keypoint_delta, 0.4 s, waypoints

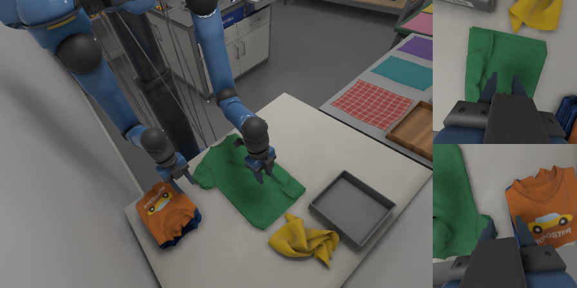R -226 664 348, 17 96 -21, -79 0 -62, 46. L 63 684 371, 12 98 -17, -79 -1 -62, 34. Base. Camera 796, -13 78 61, 99 16 0

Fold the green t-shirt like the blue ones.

R503502510500501505500502505 L490504462499502506499501506 B500499500
